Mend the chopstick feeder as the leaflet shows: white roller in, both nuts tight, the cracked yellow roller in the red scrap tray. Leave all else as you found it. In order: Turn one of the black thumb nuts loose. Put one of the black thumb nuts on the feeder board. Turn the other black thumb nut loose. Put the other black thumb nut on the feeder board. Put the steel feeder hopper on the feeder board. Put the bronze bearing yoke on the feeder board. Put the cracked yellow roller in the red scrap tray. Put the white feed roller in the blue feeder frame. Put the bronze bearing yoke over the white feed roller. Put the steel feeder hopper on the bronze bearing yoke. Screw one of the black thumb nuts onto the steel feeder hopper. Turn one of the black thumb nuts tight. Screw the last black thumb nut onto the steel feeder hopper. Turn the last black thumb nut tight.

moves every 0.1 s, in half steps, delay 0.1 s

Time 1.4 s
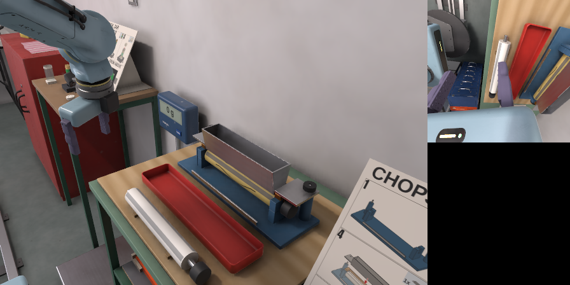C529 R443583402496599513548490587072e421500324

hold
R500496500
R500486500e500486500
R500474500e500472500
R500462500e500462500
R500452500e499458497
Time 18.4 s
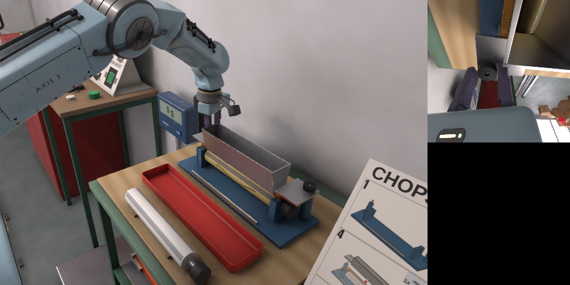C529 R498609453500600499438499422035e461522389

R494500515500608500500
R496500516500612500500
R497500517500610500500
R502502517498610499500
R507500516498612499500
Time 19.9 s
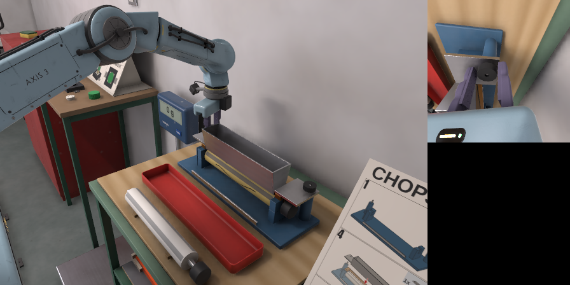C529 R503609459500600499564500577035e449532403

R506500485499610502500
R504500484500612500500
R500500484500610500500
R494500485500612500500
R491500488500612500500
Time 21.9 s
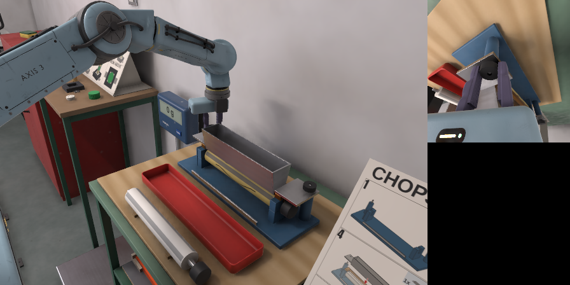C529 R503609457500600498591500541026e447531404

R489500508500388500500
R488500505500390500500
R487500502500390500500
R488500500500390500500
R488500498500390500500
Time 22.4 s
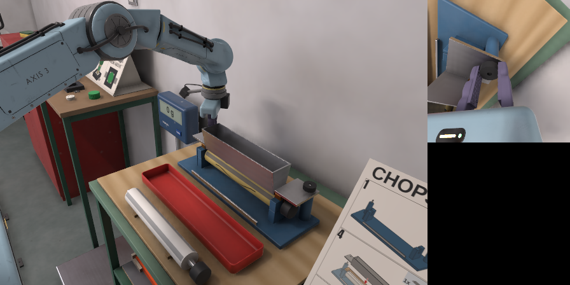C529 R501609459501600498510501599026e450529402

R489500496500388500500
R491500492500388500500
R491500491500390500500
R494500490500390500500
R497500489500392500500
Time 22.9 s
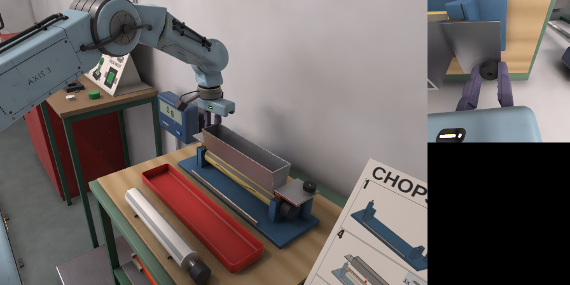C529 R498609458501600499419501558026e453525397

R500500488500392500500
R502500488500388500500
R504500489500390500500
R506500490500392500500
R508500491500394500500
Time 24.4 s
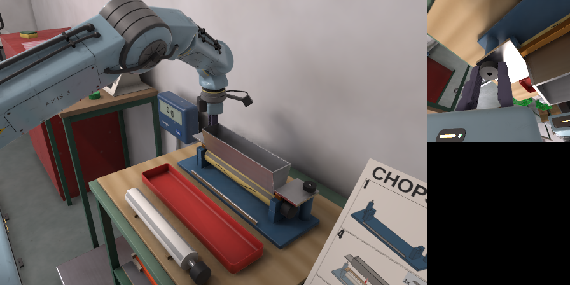C529 R501609453500600499521499402026e468527384

R494500494500542500500e481480514
R488500498500580500500e464470523
R485498503500598500500
R487500502500602500500
R488500505500602500500
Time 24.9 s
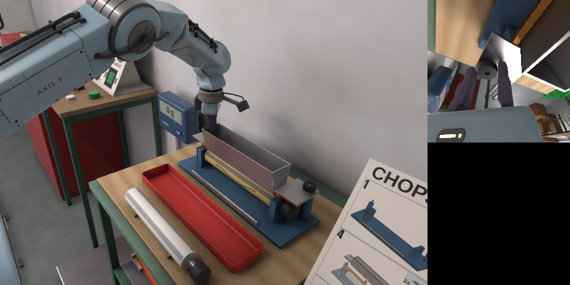C529 R499609452500600499473499404035e463523388

R487500511500604500500
R490500513500606500500
R492500514500608500500
R497500514500608500500
R500500516499612502500
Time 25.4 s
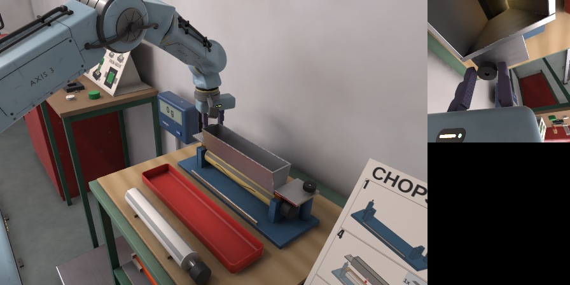C529 R496608455500600499405500470035e456521393

R502502517499614502500
R505500516500614500500
R508500514500614500500
R513500510500616500500
R514500508498616499500
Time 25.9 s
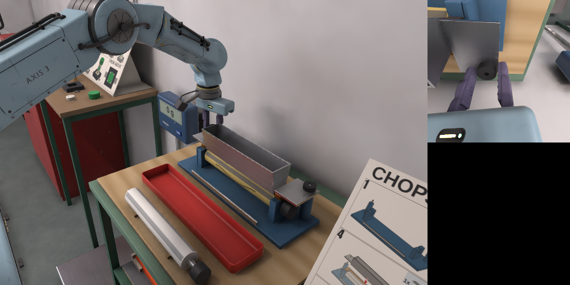C529 R497608459500600499428501569035e451526399

R515500506500614500500
R516502504500614500500
R517500498500612500500
R515500494500610500500
R514500492500608500500
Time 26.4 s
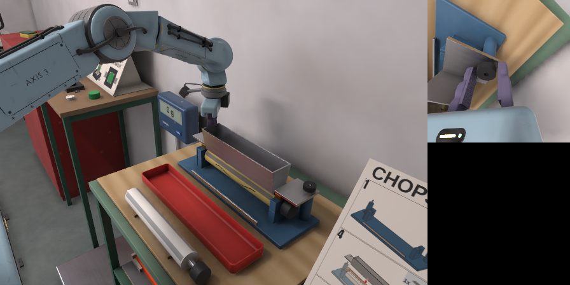C529 R501609460501600499528501596035e448532403

R513500489502608501500
R510502487502608501500
R506500485500610500500
R502500485499610502500
R500500484500610500500
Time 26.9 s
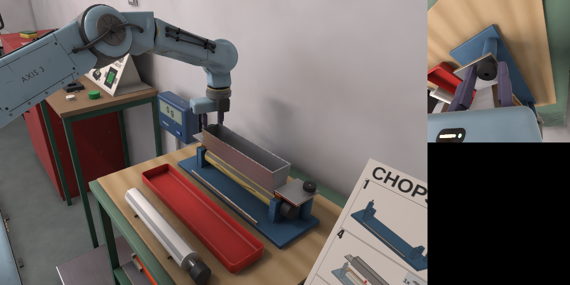C529 R504608457501600499597500526035e446533405

R497502485500610500500
R490500490500610500500
R491500492500582500500
R497500498500536500500
R500500500
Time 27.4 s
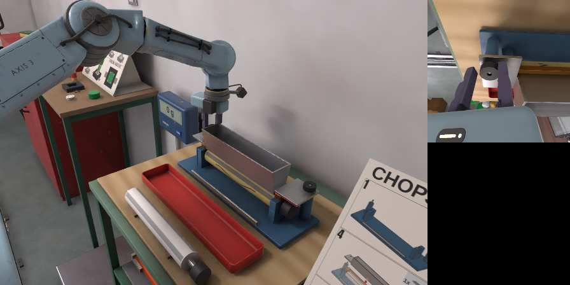C529 R503608454500600499576499436035e440532408

hold
R500500500500498500465
R500500500500496500500
R499500502500494500500
R501500503500464500500
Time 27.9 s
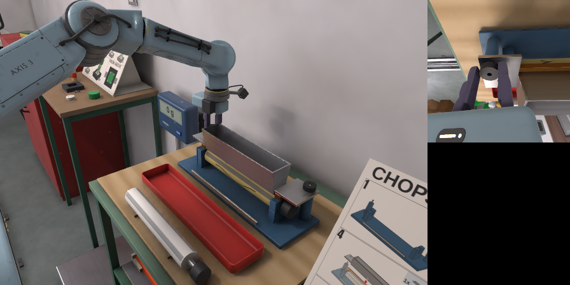C529 R503608454500600499575499434026e440532408

R502500508500420500500
R503500511500392500500
R500500512500386500500
R499500511500386500500
R497500510500386500500
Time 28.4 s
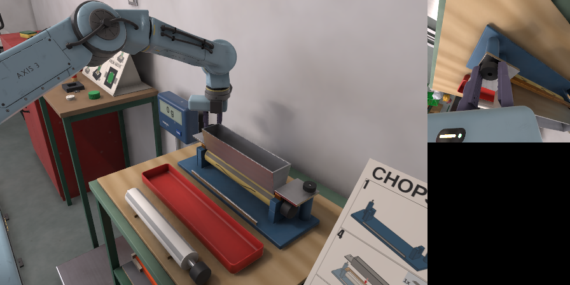C529 R503608456500600498600500500025e444532406

R495500509500386500500
R492500509500384500500
R490500506500384500500
R490500506500386500500
R489500503500386500500
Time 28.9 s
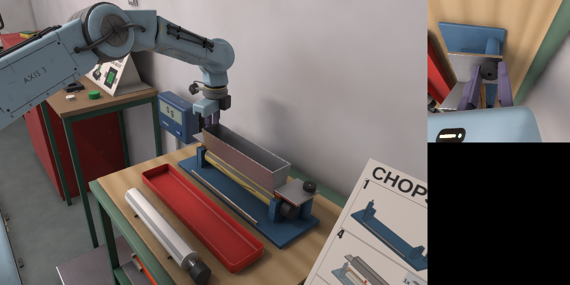C529 R502608459500600498547501588025e448531403

R488500500500386500500
R490500497500384500500
R490500494500386500500
R492500493500386500500
R493500492500384500500
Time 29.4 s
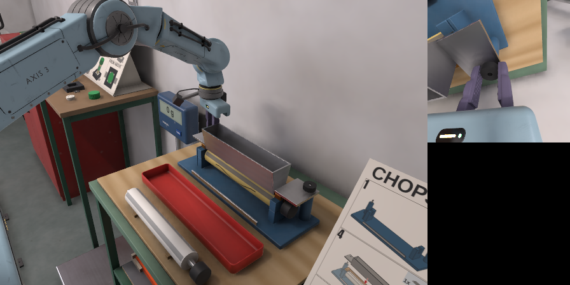C529 R499608458501600498444502583025e451526400

R496500491500386500500
R497500489500390500500
R499500490500390500500
R501500489500392500500
R503500490500392500500
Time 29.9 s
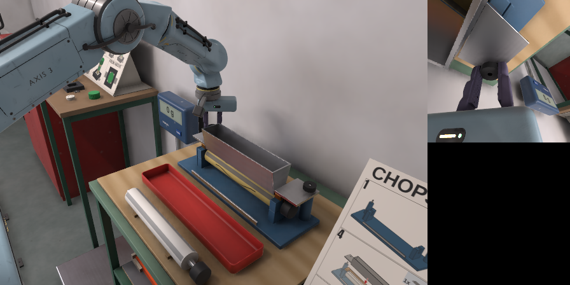C529 R497608456501600499400501502025e456523394

R505500491500394500500
R507500492500394500500
R507500495500396500500
R509500496500396500500
R510500499500396500500
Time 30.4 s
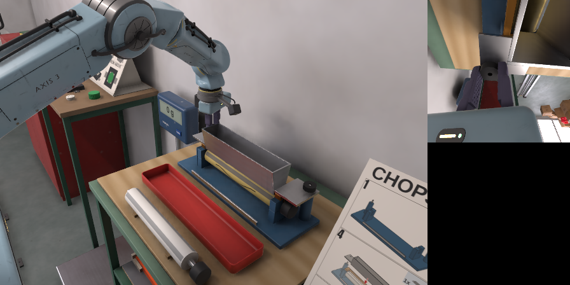C529 R499608453501600499452499412025e461523389

R509500500500400500500
R506500501500430500500e518514489
R502500501500470500500
hold
hold
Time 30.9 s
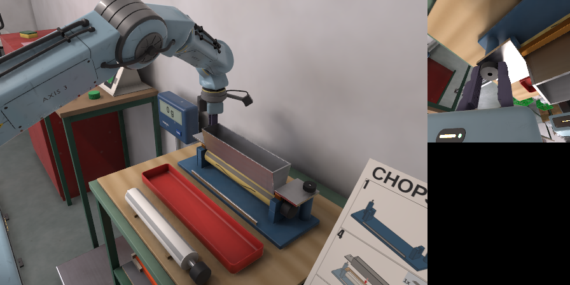C529 R501608453501600499521499402025e466526386

R499500497500502500510
R498500495500508500500
R494500494500542500500
R491500495500578500500
R487498499500596500500
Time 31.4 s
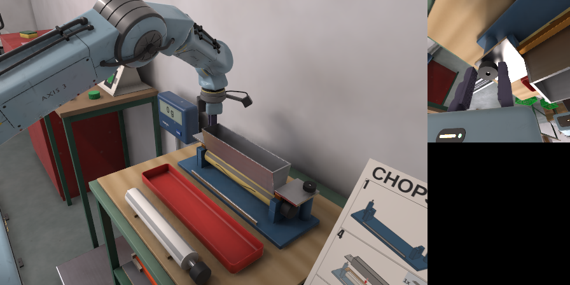C529 R501609452501600499509499400035e465525386

R485498503500600500500
R486500508500604500500
R490500510500606500500
R491500511500606500500
R492500514500608500500
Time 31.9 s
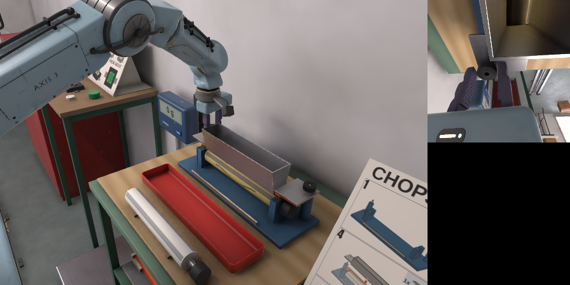C529 R497608453500600499424499435035e460522390

R496500516500606500500
R500500516500610500500
R503500515500612500500
R506500515500614500500
R508502514500612500500
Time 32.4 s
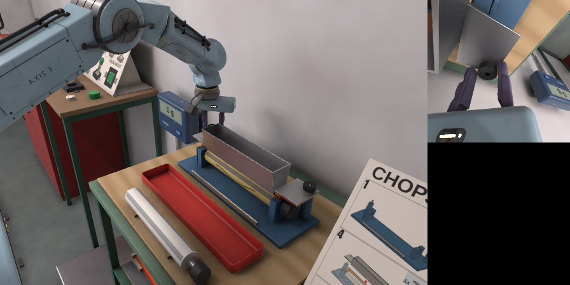C529 R497608457500600499405501531035e454523396

R510502510500610500500
R513500510499612502500
R515498506500612500500
R517502503500614500500
R516500500500614500500
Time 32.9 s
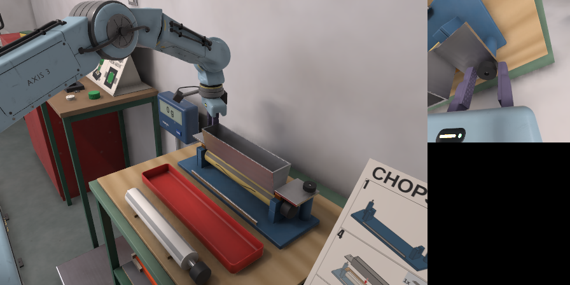C529 R500608460500600499481501598035e450529401

R516500495500610500500
R514500492500612500500
R513500489500612500500
R510500487500610500500
R506500485500610500500
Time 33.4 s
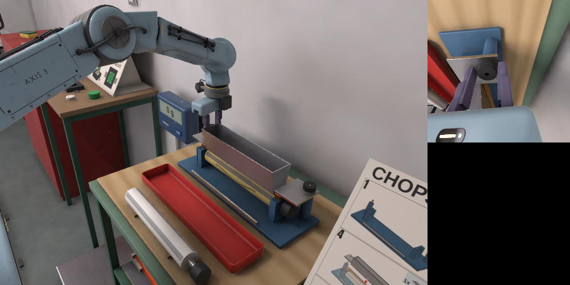C529 R504608458501600499577500564035e448532404

R504500484500612500500
R500500484500612500500
R493502487500614500500
R491500491500594500500
R494500494500552500500
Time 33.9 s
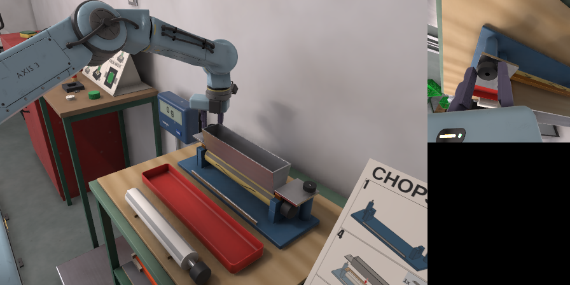C529 R504608454500600498593499464035e443531406

hold
hold
hold
R499500502500496500465
R500500504500484500500
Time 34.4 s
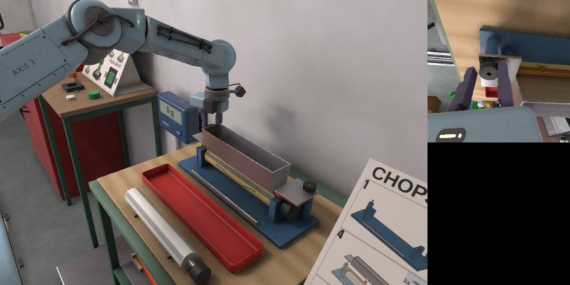C529 R503608454500600498583499444035e441531407

R501500507500446500500
R503500511500406500500
R500500512500390500500
R500500512502390501500
R496500511502390501500
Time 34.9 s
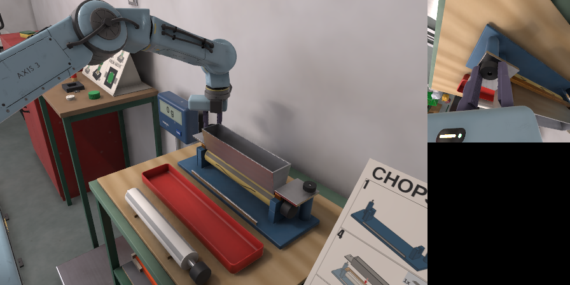C529 R503608455501600498599499490025e445531405

R494500510500390500500
R492500509500388500500
R491500509500390500500
R490500506500390500500
R489500503500390500500
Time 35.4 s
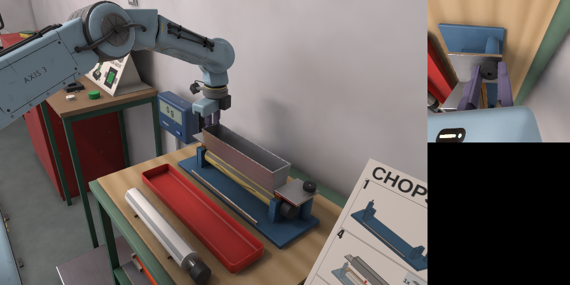C529 R502608458501600499550501586025e449530403

R488500500500390500500
R488500498500388500500
R489500496500384500500
R490500494500384500500
R491500491500388500500
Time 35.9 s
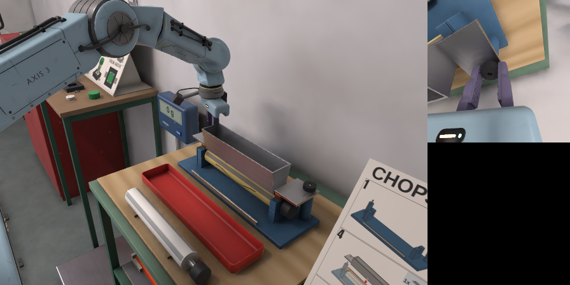C529 R499608458500600499449501586025e452527399

R494500490500388500500
R495500488500388500500
R498500487500390500500
R500500488500392500500
R503500490500396500500
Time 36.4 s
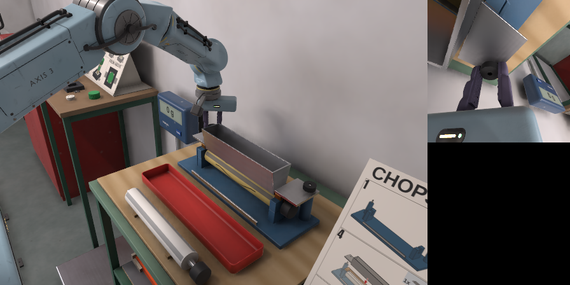C529 R497608456500600499400500498025e456523394

R505500491500396500500
R507500492500396500500
R508500493500396500500
R510496494500396500500
R511494497500398500500
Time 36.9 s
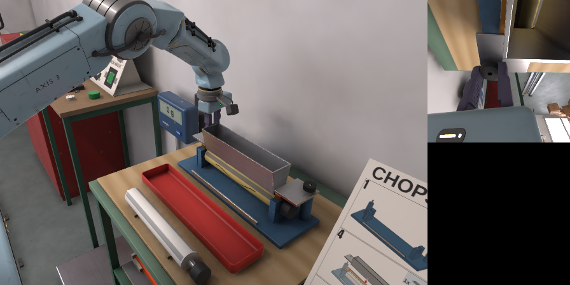C529 R499608453500600499446499416025e462523389

R506494497500430500500
R503498499500470500500
hold
hold
R500480500
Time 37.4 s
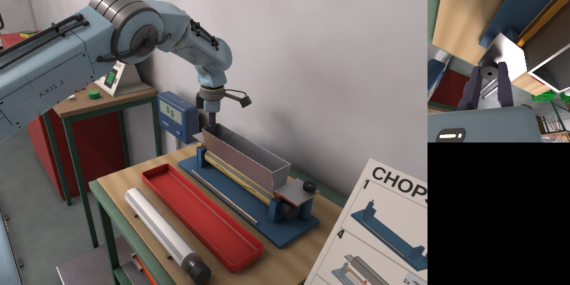C529 R500607453500600499495499400025e464524387

R492460498500508500500
R463458496500534500500
R433474492500562500500e456434501
R413500492500580500500e430432518
R405526490500590500500e408444538
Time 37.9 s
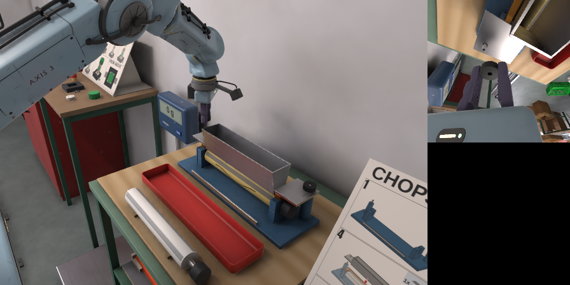C529 R493600452500600499471499404025e459514386

R403546489500592500500e396462552
R407554489500590500500e407480547
R413562488500584500500e429496541
R421570490500578500500
R439564494500558500500
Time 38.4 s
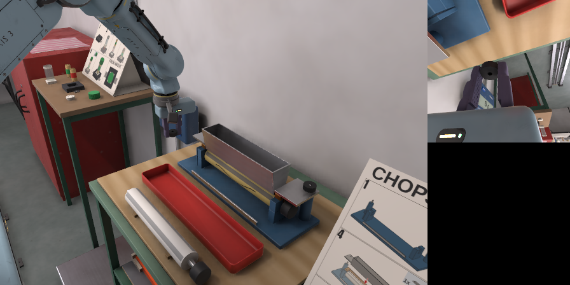C529 R467612449500600499410500457025e435506397

R463554496500534500500
R486534497499516502500
R496514500
R499502502500500500500
R500500500
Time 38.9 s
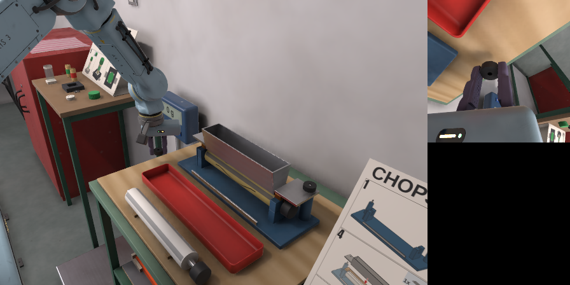C529 R458624448500600499401500487025e430510403

hold
R500512500
R500530500
R500538500
R500530500501500498500
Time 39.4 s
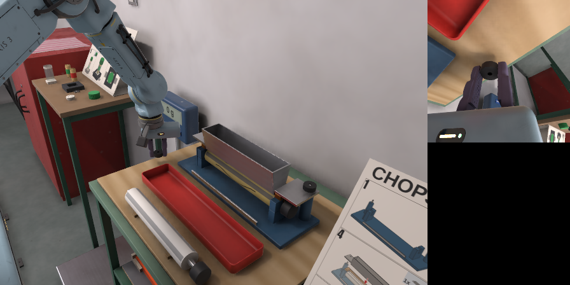C529 R458627448500600499401500486025e430512404

R500518500
R500508500
hold
hold
R497500501500500500510
R497496501
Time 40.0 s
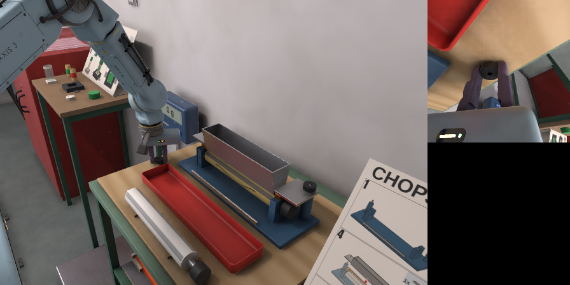C529 R458631448501600499401501486025e431515405

R498472499
R502446497500504500500
R513420489500516500500
R531408478500530500500
R552412465499548502500
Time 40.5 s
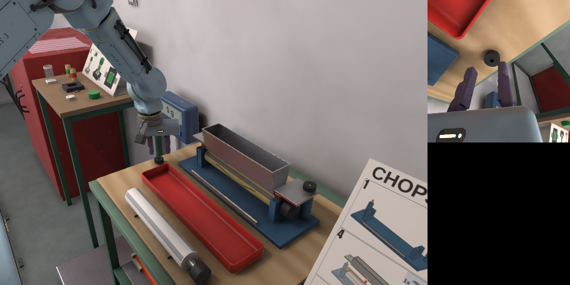C529 R459620447501600499400501491035e429507401

R571422455499564502500
R583434450500574500500
R588444449500578500500e509482480
R592452446499580502500
R596460444499582502500
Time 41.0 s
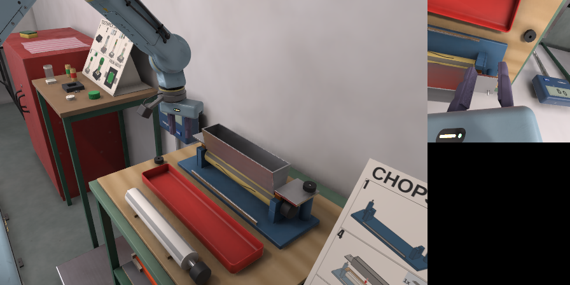C529 R478600435501600499413501550035e431497392

R599466441500584500500
R598472440500586500500
R599476441500586500500
R602478440500586500500
R602484440500588500500
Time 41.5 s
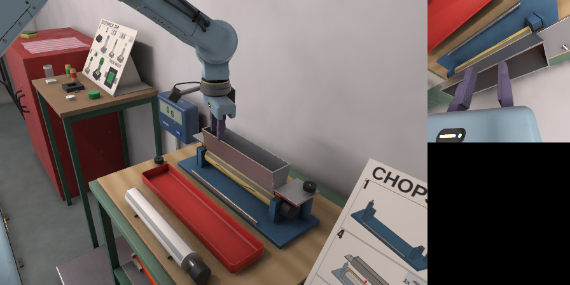C529 R505591419500600499475501597035e440499389

R599488441500586500500
R602492440500586500500
R602496440500588500500
R602504440500588500500
R601510442500586500500
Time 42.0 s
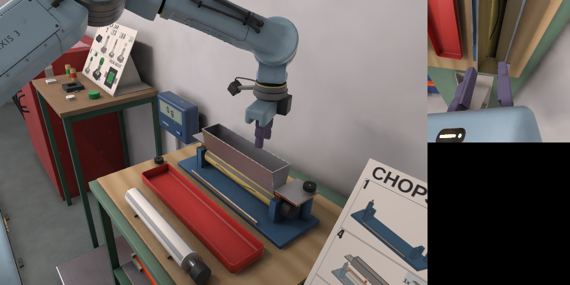C529 R532587403500600498555501583035e456511386

R596524444500582500500
R583534450501572498500
R555542467501548498500
R530540483501524498500
R511524497501508498500
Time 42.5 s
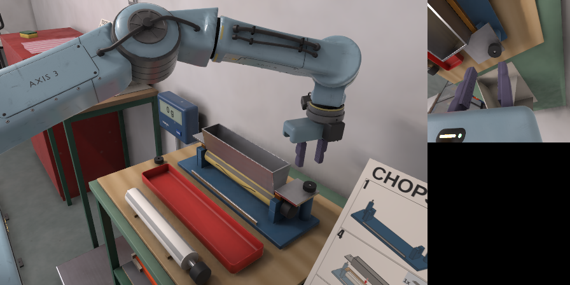C529 R555594389499600498596501530035e475531377

R503508499
R500502500500500500500
R500500500
hold
hold
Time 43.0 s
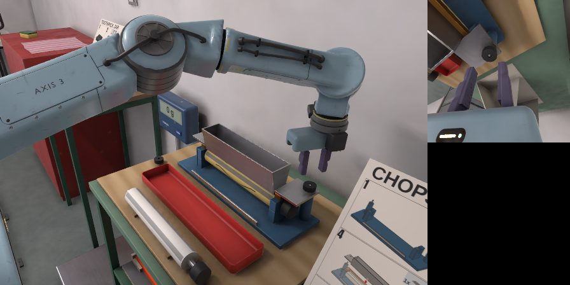C529 R556598388500600498597501526035e476534376

hold
R500526500e501516507
R498550499e500526512
R497556498502502501500e499524511
R496542500
R496524500
